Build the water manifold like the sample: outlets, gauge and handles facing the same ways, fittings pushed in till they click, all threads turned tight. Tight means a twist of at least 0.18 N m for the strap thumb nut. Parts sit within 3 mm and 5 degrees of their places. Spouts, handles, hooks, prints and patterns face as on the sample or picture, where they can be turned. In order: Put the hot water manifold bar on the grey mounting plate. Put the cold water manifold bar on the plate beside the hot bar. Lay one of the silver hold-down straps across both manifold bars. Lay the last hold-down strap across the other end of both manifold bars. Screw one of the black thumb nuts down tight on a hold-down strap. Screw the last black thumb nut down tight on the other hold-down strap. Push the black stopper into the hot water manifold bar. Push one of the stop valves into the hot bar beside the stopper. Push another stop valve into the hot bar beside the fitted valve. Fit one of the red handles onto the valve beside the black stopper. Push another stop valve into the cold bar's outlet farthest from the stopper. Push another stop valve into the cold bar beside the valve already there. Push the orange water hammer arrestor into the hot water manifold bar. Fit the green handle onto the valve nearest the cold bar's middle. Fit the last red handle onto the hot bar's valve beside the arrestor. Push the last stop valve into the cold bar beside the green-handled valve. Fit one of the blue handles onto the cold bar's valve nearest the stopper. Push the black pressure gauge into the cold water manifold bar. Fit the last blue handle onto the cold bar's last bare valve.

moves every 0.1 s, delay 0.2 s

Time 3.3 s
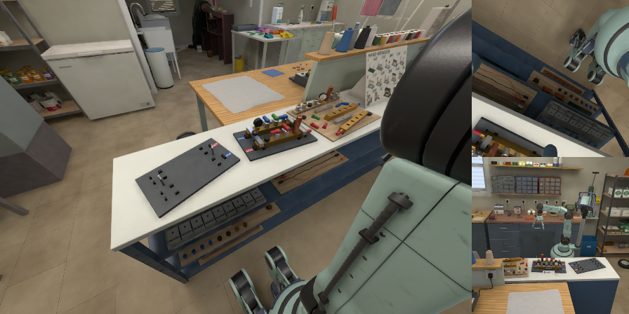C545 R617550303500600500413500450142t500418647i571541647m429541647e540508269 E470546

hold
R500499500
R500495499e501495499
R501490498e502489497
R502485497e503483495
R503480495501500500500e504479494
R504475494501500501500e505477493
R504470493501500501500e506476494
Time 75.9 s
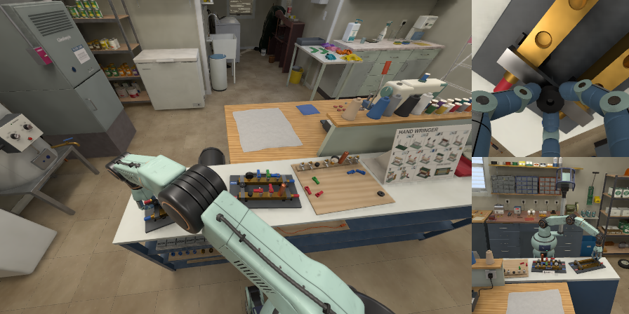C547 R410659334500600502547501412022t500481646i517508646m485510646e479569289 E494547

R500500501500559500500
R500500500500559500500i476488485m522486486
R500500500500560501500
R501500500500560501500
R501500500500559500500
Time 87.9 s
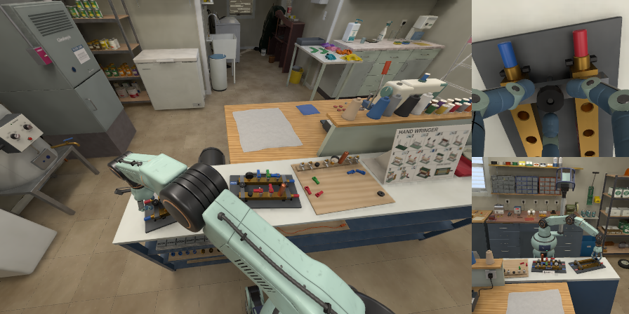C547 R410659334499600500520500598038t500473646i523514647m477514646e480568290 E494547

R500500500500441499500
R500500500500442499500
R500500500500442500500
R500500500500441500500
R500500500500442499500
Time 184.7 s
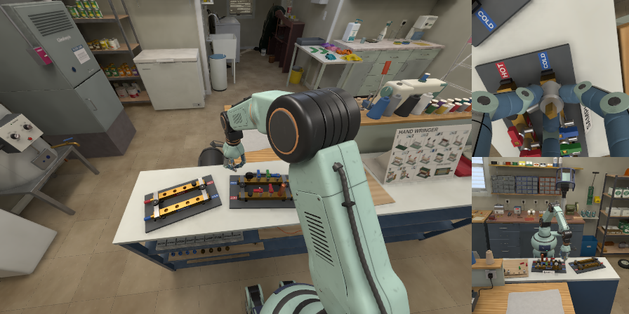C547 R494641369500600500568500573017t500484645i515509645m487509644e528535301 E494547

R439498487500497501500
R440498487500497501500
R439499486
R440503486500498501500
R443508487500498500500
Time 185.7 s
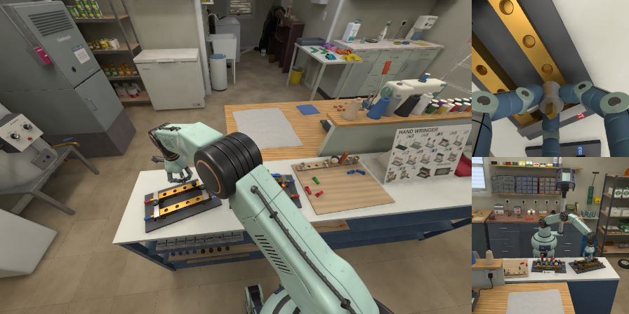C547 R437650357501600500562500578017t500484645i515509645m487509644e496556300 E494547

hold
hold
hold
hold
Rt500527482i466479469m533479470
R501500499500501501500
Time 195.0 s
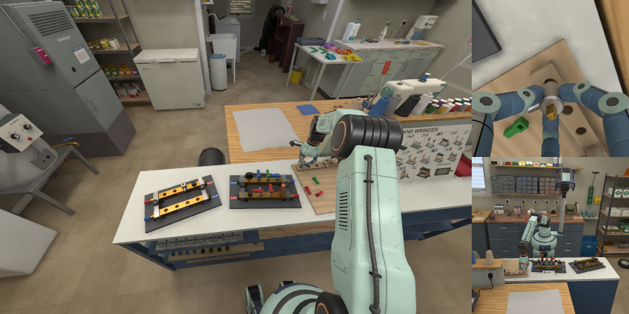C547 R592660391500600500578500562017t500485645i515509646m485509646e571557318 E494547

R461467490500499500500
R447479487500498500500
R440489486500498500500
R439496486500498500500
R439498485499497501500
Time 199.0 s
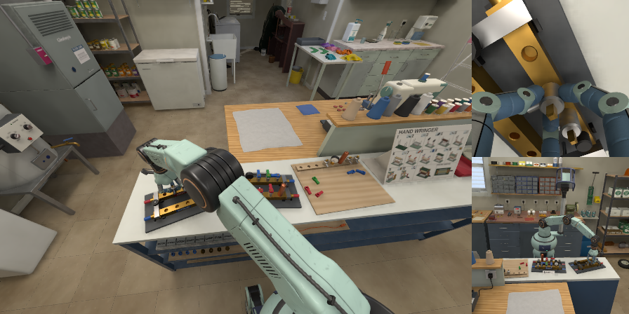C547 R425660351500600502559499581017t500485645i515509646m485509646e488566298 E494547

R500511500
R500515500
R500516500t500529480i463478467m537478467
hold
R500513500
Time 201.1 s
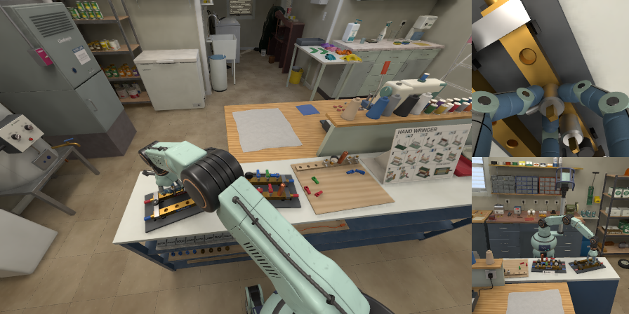C547 R425662352498600503559499581017t500484644i515508645m486508644e487567299 E494547

R500512500
R501505500
R501502500
R501501500
hold
R500501500
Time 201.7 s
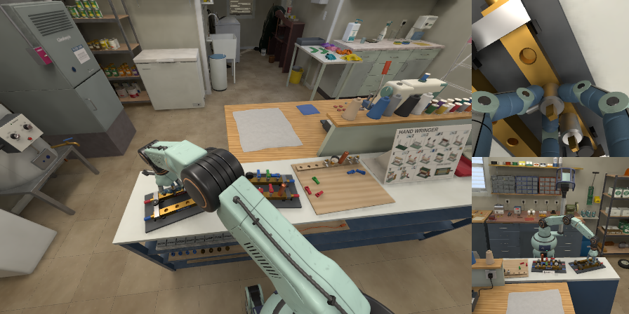C547 R425661351499600502559499581017t500484645i515508645m485508645e488566298 E494547

hold
hold
R501499500
R501498500
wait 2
Rt500516492i478488487m521488487
Rt500501500i499500500m501500500
Rt500498500i501501500m498501500
Rt500496500i503502500m497502500
R500500500i503502499m497502499
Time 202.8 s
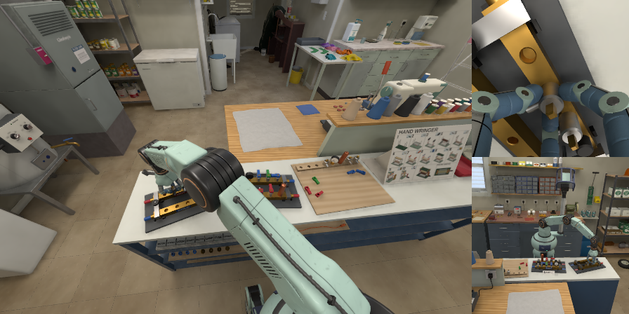C547 R426661351499600502559499581020t500482646i517509646m484509646e488566298 E494547

Rt500498499
Rt500499500i502501500m498501500
Rt500497501i502502501m497502501
Rt500497501
Rt500497501
R500493500t500498501i501501500m498501501
R500481500
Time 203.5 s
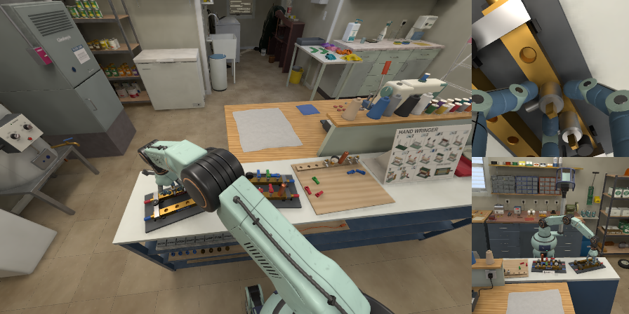C547 R426661351499600502559499581032t500477646i521512646m479512646e488566298 E494547

R501468500t500499500
R503459500
R513455500499498500500
R529455500499494500500
R546467500500491500500
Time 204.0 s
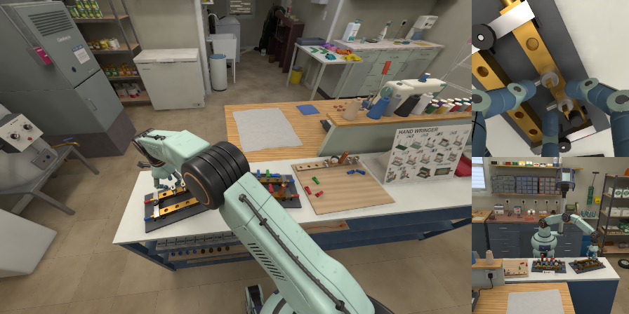C547 R427646351499600503559499581035t500475646i522513646m478513647e490559296 E494547

R557484500500488500500
R562496500499486499500
R564501500499484499500
R564502500500483499500
R563502500500483499500
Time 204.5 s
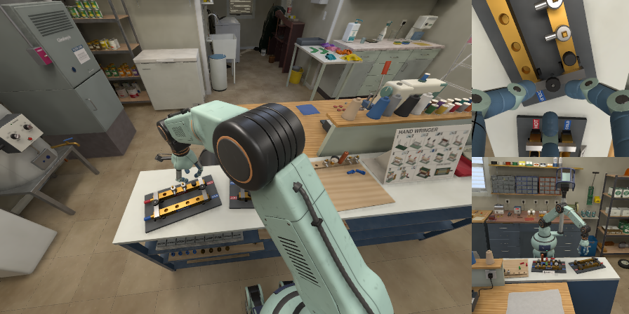C547 R454634351498600502541499591035t500475646i522513646m478513647e508538293 E494547

R563502500499482499500
R563502500499481499500
R563502500500480499500
R563502500500480499500
R563502500500480499500
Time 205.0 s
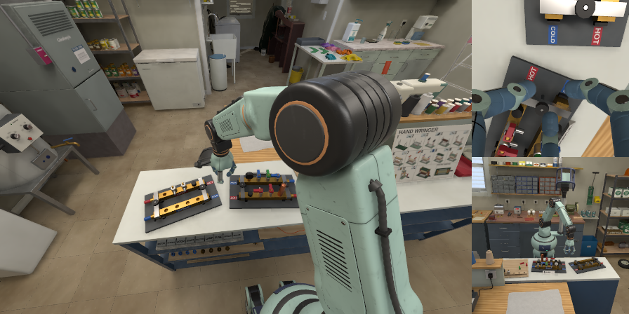C547 R489636351497600501507499600035t500475646i522513646m478513647e526525289 E494547

R563503500500479498500
R562502501500479498500
R564502501500479499500
R564502500500479499500
R563503500500480499500
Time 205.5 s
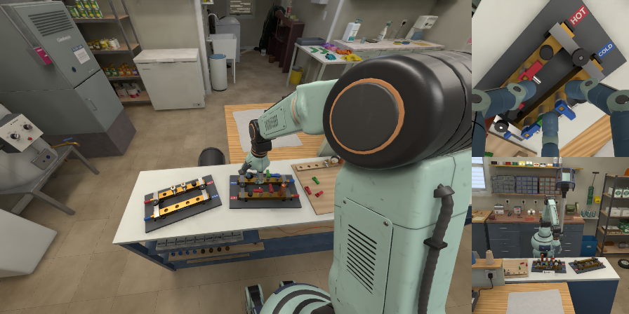C547 R520637351498600501473499596035t500475646i522513646m478513647e540520286 E494547

R562503500500481498500
R563502500500480498500
R563502501500481499500
R564503501500482499500
R563503501500483499500
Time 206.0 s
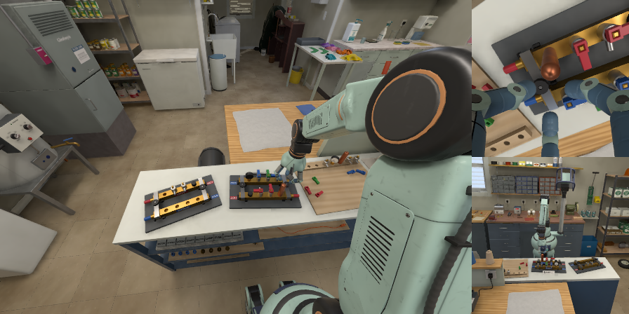C547 R558638350498600500436499577035t500475646i522513646m478513647e552518285 E494547

R563503500500484499500
R561510501500485498500
R555522501500486498500
R544533501500489499500
R525540501
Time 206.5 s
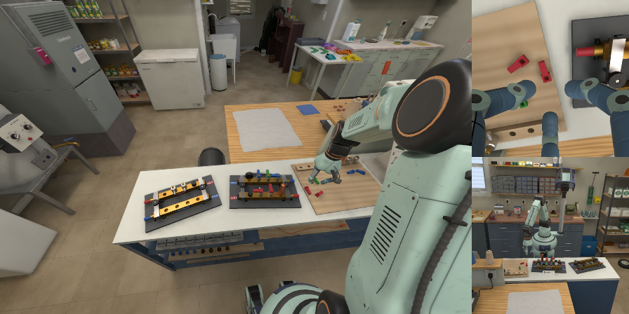C547 R592642350499600500416499555035t500475646i522513646m478513647e565522289 E494547

R511540501501498499500
R503534501
R500522501
R499510500
hold
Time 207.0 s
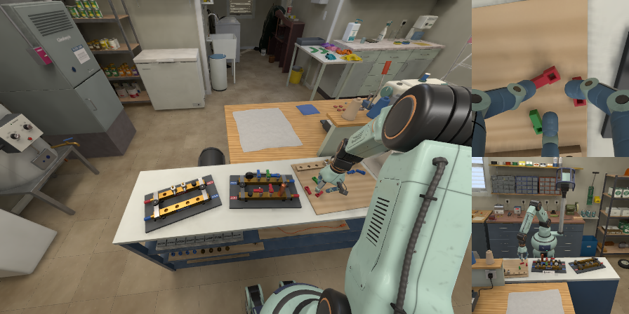C547 R602660350499600500412499548035t500475646i522513646m478513647e575533299 E494547

R500500500
hold
hold
R500502498
R500506496499501499500
R500510496
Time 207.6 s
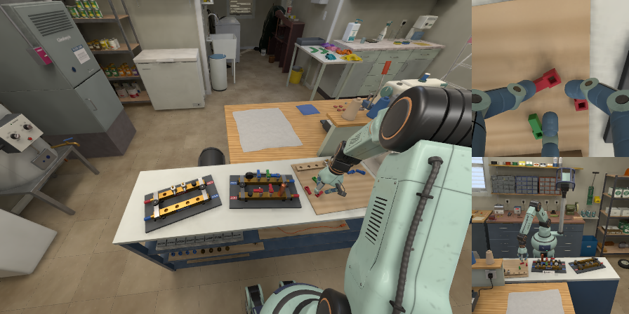C547 R602662350500600501412499548035t500475646i522513646m478513647e575534300 E494547

R500512498
R500512500
R500512500
R500511500
R500509500
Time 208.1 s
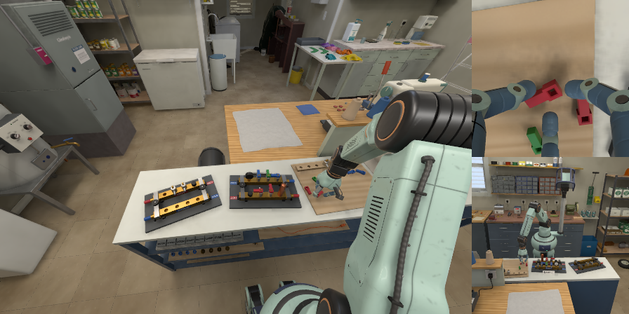C547 R602668349500600500413501549035t500475646i522513646m478513647e576536302 E494547

R500505500
hold
hold
Rt500505500i495497500m505497500
Rt500511500i490494500m510494500
Rt500511500i490494500m511494500
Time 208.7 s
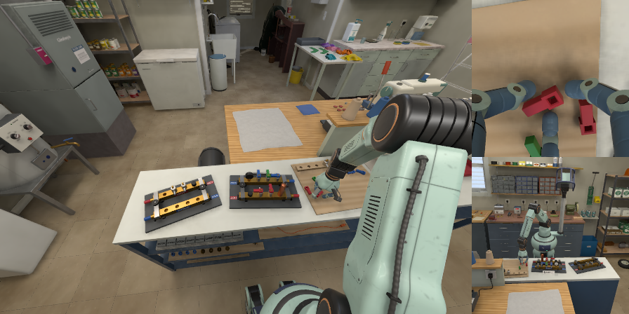C547 R602671349501600500413501549035t500475646i522513646m478513647e577539304 E494547

Rt500504500i497498499m503498499
Rt500503498i495497497m505497497
Rt500504497i493496496m507496496
R500498500t500506498m508496497
R500487500t500505498
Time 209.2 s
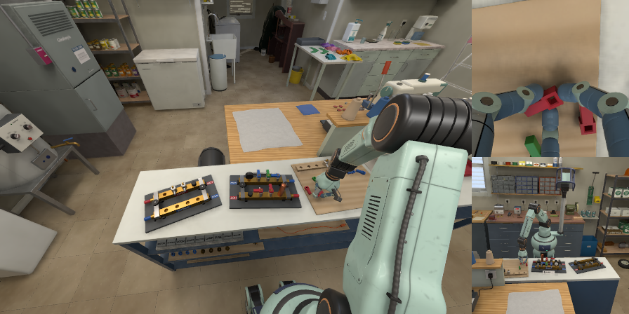C547 R602671349501600500413501549018t500483646i515508646m485508646e577539304 E494547

R500475500t500503499i496498499m505497498
R500462500
R499453500i495498498
R492446501t500504498
R482446501i494497497m506496497
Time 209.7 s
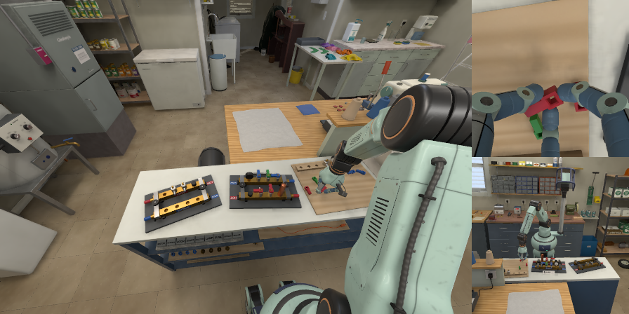C547 R602658349501600500413501549018t500483646i515508647m485508647e575533299 E494547

R464458502500501501500t500505498
R448474502i493496497m507495496
R440488503499502500500
R437498503
R437502503500502501500i494497497m507496497
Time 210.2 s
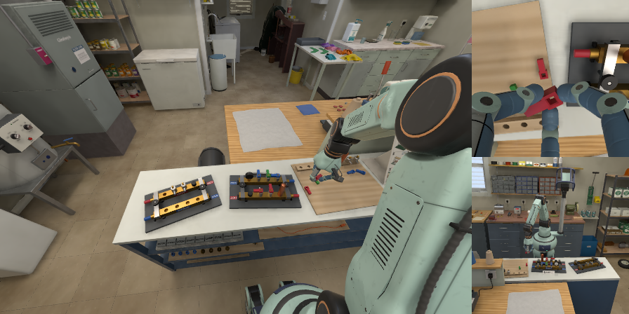C547 R584637350501600500413500550017t500483646i514508646m485508647e563520286 E494547

R436502502
R435502502500502501500
R436503503500502501500
R437503503500502501500
R436502503500502501500
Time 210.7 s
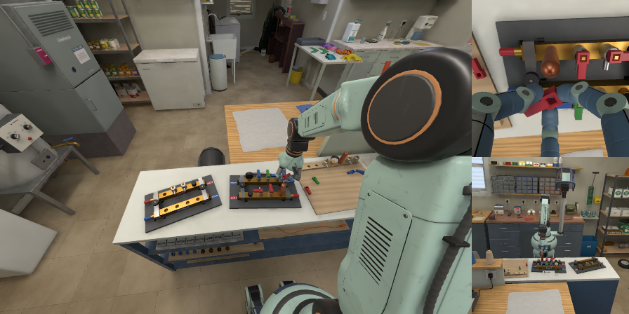C547 R550637351501600500415501553017t500483646i514508646m485508647e551518285 E494547

R437502503
R436502502500502501500
R435502502500502501500
R437502503500502501500
R437502503500502501500
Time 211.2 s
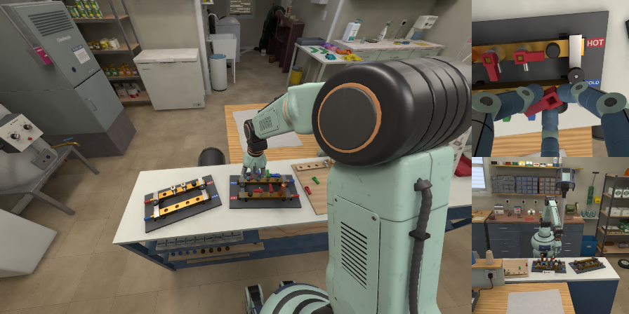C547 R518638352501600500417501556017t500483646i514508646m485508647e538521288 E494547

R436502503500502501500
R436502503500502501500
R437502502
R437502502500501501500
R436502503500502501500
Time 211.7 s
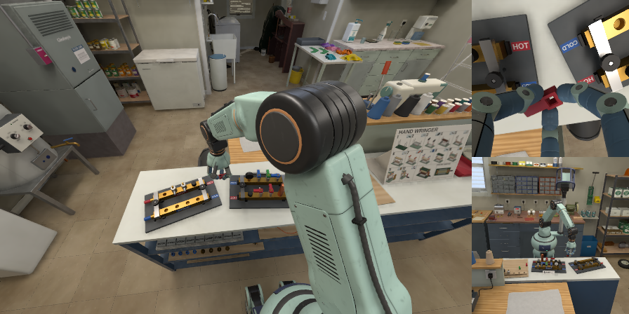C547 R480639354501600499419501559017t500483646i514508646m485508647e523530293 E494547

R437503503
R440504502501501501500
R448510502501501501500
R459517501
R475523501500501501500t500506498m506495497
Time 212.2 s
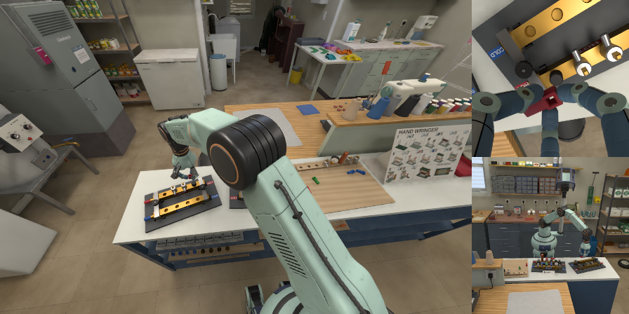C547 R446640355501600500421501561017t500483646i514508646m485508647e504545297 E494547

R490524501
R498515501t500505498i496498498m505495497
R500505500t500504498i497498499m505496498
hold
hold
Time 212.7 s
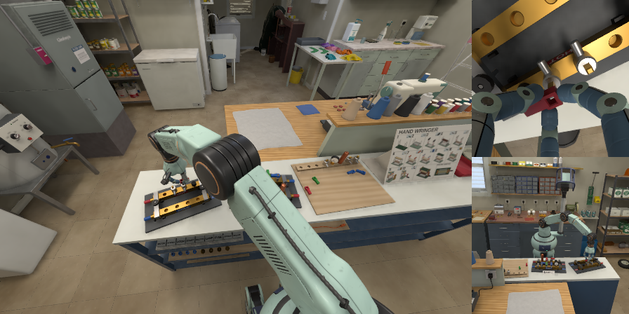C547 R437650356500600499422501562017t500484647i514508646m485508647e495557300 E494547

R500504500501499499500m505496497
R500507501501498498500
R500509501i496497498
R500510500i495497498
R500507500m506496497
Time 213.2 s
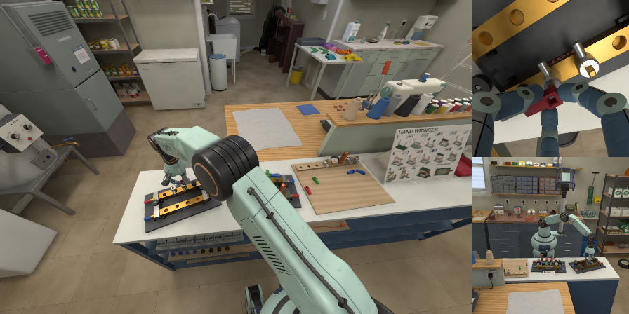C547 R437652356502600500421501561017t500483646i514508647m485508647e495558300 E494547

Rt500505498
Rt500506498i495497498m507496497
hold
Rt500504498i496498498m505497497
Rt500501499i499499499m502499499
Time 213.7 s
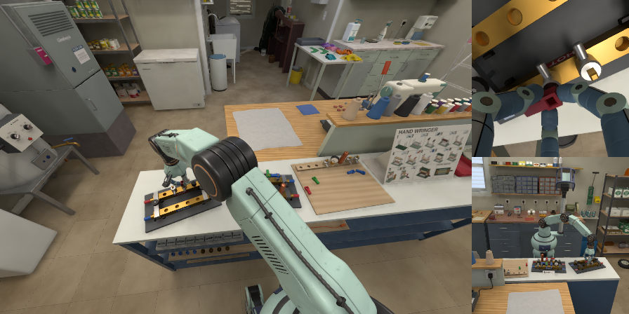C547 R437654356502600501421501561017t500483646i514508646m485508646e494559300 E494547

Rt500499500i501501500m499500500
Rt500497500i503502500m497501500
Rt500496500i503502500m496502500
hold
Ri502501500
hold
R500499500m500501500
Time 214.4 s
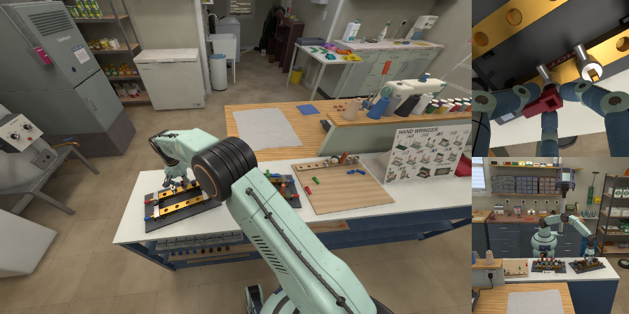C547 R437654356502600500421501561025t500479646i517510646m482510646e494560300 E494547

R500495500
R500490500500501501500i501501500
R499487499
R499488499500501501500
R499493500
R500498500
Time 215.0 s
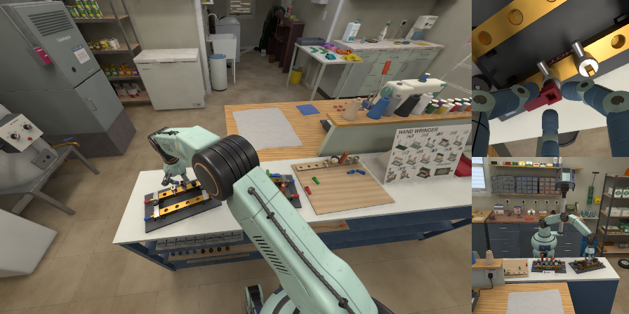C547 R437651356501600501421500561027t500479646i519511646m481511646e495558300 E494547

hold
hold
Rt500504500i497498500m504498500
hold
Rt500504500i497498500m504498500
Rt500504500i496498500m504498500
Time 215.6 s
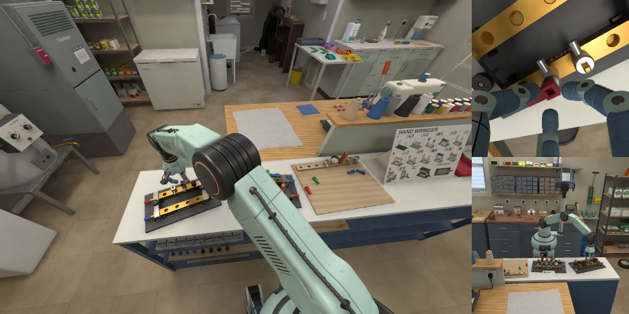C547 R437649356500600501421500562026t500479646i519511646m482510646e495557299 E494547

Rt500504500m504498500
Rt500504500i496498500m504498500
Rt500504500i496498500m504497500
Rt500504500i496498500m504497500
Rt500504500i496498500m504497500
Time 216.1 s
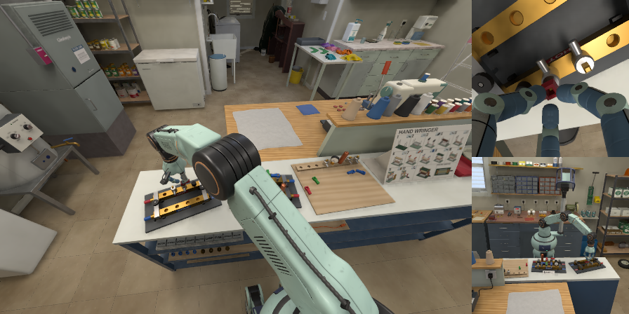C547 R437649356500600501421500562013t500486646i514508646m488507647e495557299 E494547

Rt500504500i496498500m505498500
Rt500504500i496497500m505498500
Rt500504500i496497500m505498500
Rt500504500i496497500
Rt500503498i497498498m505497497
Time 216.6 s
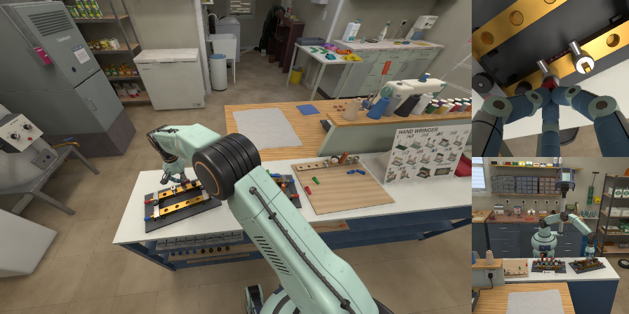C547 R437649356500600501421500562001t500492647i508505647m493504648e495557299 E494547

Rt500505498i494496497m507495496
hold
R500503500
R500508500i494497497m507496496
R500511500
R500513500t500505497
R500515500t500517490i480489486m521488485
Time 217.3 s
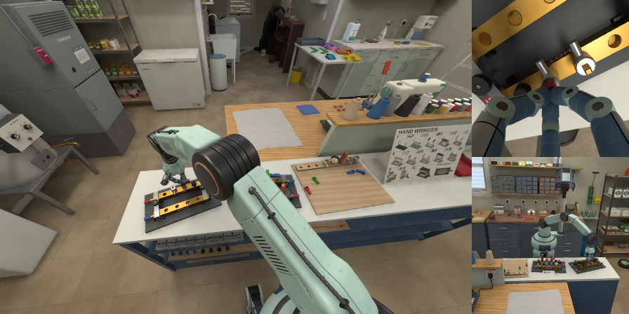C547 R436651356500600501421500562000t500493647i507504647m494504648e495557300 E494547

R500516500t500528480i467481470m534480468
R500517499499500500500t500533474i462478459m539477458
R500517499499500500500
R500516499t500531476i463479462m538478461
Rt500528480i467481468m534479467
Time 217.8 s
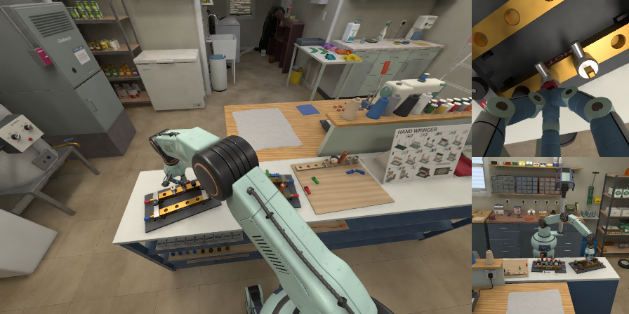C547 R436653357499600501422499562000t500495646i506503646m496503646e494559301 E494547

R500512499t500524484i470483474m531481473
R500504499t500521487i474485479m527484478
R499496499t500517490i478488484m522486483
R499488499m522486483
R500485500t500517490i480489485m521487484
Ri479488484m523487483
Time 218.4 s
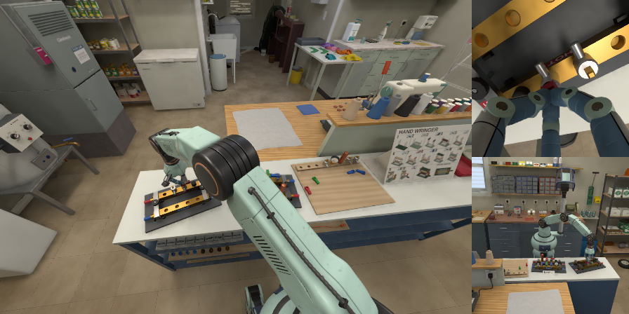C547 R437652356500600500421500562000t500494646i506503646m495503647e495558300 E494547

Rt500518489i478487483m523486482
Rt500519488i477487482m524485481
Rt500520488i476486481m525485480
R503494500t500517490i479488484m522487483
R507485501t500502495i493496492m507496492
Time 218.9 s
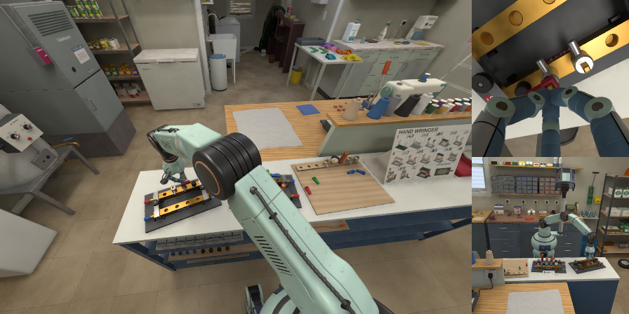C547 R437649356500600500422500562000t500494646i506503646m495503647e496556299 E494547

R518483504t500487499i510505499m490506499
R533490509500499500500t500481500i516509500m484510500
R547496512500498500500t500484502
R556498513500497500500
R560498514500496500500m496502501
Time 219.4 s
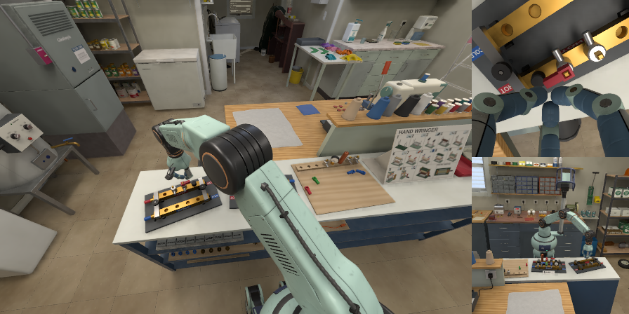C547 R445643358500600501421499561013t500484645i512506645m489507645e501550299 E494547

R560498515500496499500i501501500
R561498515500496499500t500501500
R560498514499496499500
R560498514500496500500i499500501m500499500
R561498515500496500500
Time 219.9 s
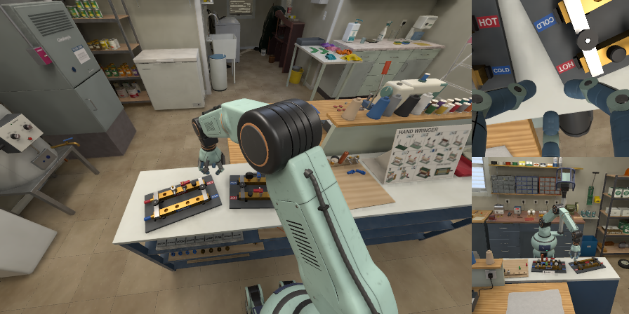C547 R477642365499600501417499556034t500475647i522512646m479513647e518538300 E494547

R559498514500497499500
R555498514500497499500i499500500
R548499512
R540499510500498499500
R527499506
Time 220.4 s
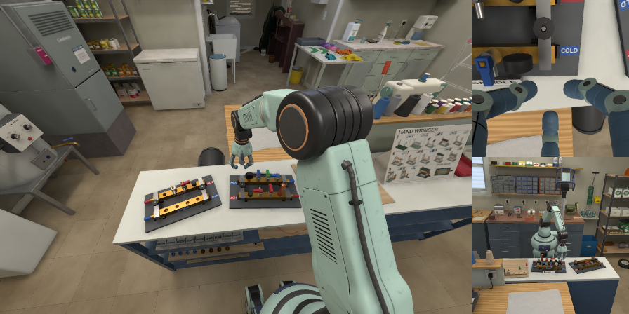C547 R509641373499600500413499550032t500476647i521512647m479512647e533534302 E494547

R511499503
hold
R499500500
hold
hold
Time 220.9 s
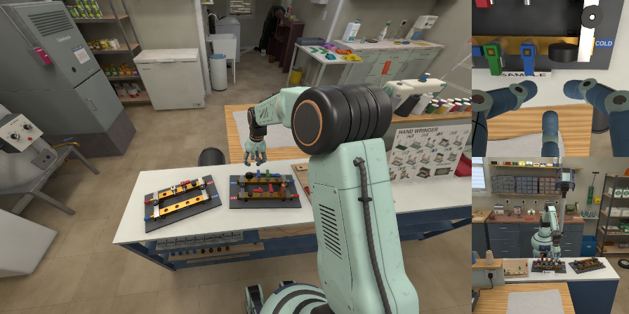C547 R521641376500600500413499548032t500476647i521512647m479512647e538534303 E494547

B500496500
B500491500
B500487500
R502500500 B500483500
B500479499
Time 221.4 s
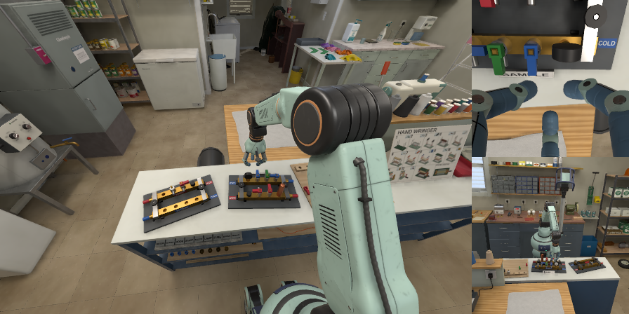C547 R521641376500600500413500548032t500476647i521512647m479512647e538534303 E494547

B500475499
B501472500
B501469500
B500467499
B500465499
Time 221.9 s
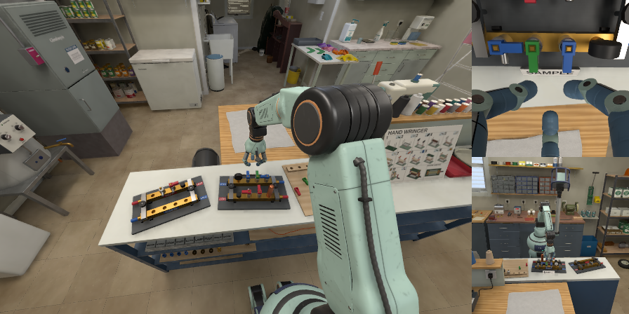C547 R521641376500600500413500548032t500476647i521512647m479512647e536534303 E494547

B500463500
B501463500
B501463499
B500463499
B500464500
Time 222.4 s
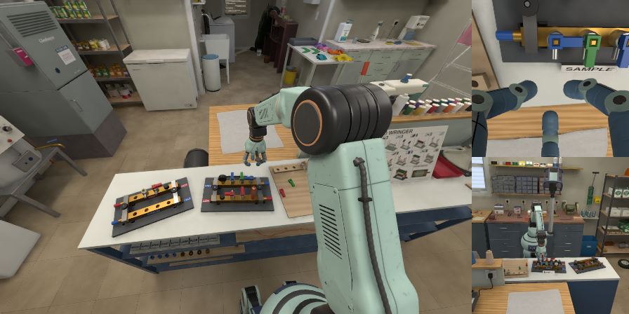C547 R521641376500600500413500548032t500476647i521512647m479512647e536534303 E494547

B500464500
B500466499
B501469499
B501471500
B500474500
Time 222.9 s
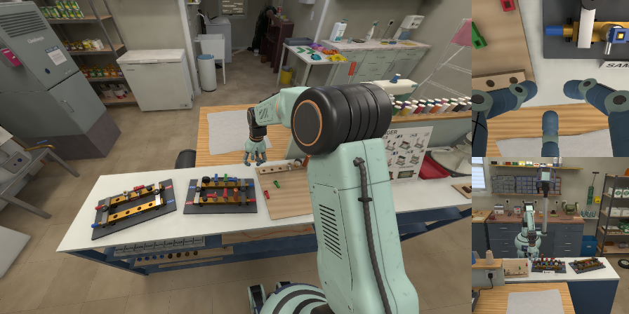C547 R521641376500600500413500548032t500476647i521512647m479512647e536534303 E494547

B500478500
B500482500
B500486500
B500491499
B500495499
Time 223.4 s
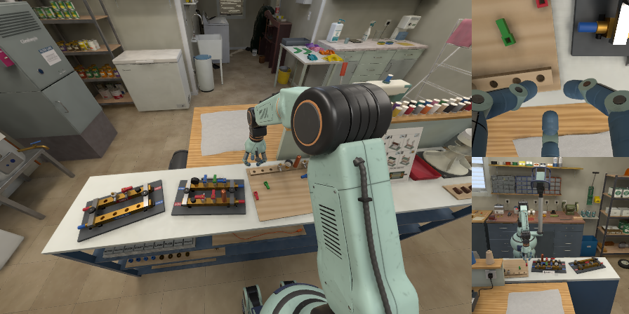C547 R521641376500600500413500548032t500476647i521512647m479512647e537534303 E494547

hold
hold
hold
hold
hold
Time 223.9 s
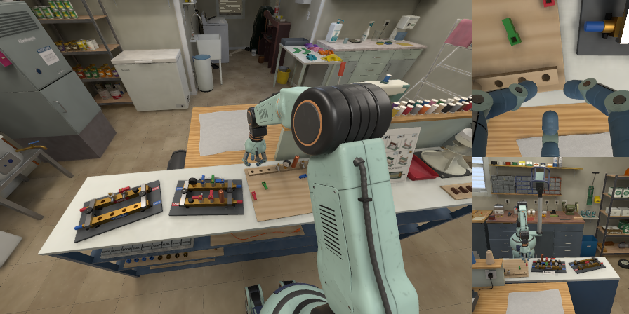C547 R521641376500600500413500548032t500476647i521512647m479512647e538534303 E494547

R513500503
R528499507500499500500
R540499510500498500500
R546499512500497500500
R552498513500497500500
R556498514500497500500
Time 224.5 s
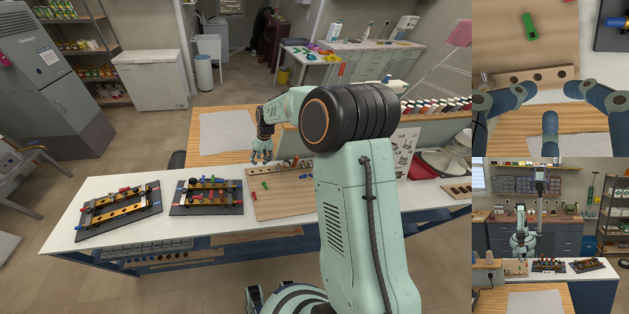C547 R531640378500600500412500547032t500476647i521512647m479512647e542534304 E494547

R557499514500497499500
R557499515500496499500
R557498515500496499500
R557498515500496499500
R558499514500496500500
